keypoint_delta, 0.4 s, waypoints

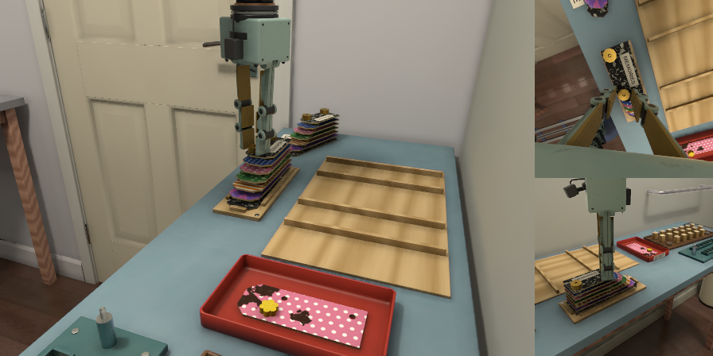R -24 277 815, 0 100 0, 67 0 -74, 38. Camera 1302, 0 41 91, 100 -1 0

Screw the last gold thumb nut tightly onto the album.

R500500500483500472517500528
